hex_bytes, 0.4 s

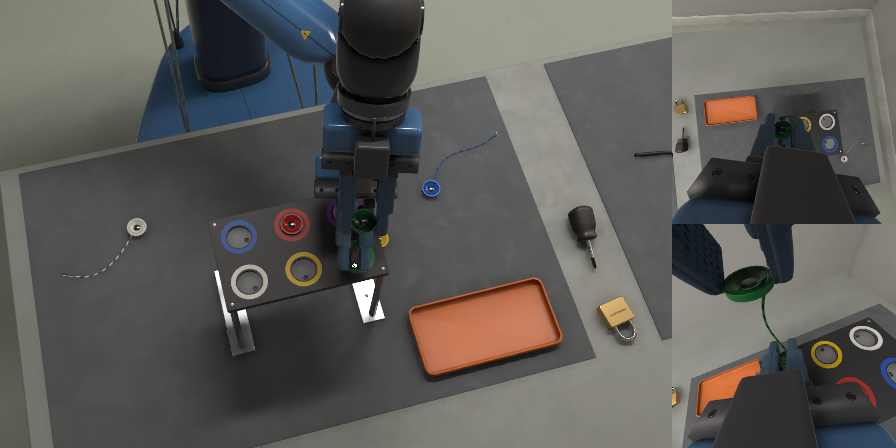R 52 917 358, 0 48 -87, -100 0 -1, 13. L 57 800 359, -2 86 -50, -100 0 4, 27. Camera 1128, 3 91 40, 100 -3 0

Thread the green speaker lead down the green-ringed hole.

7CA7FB7837FB7F28048827ED7E781A800800800FFF
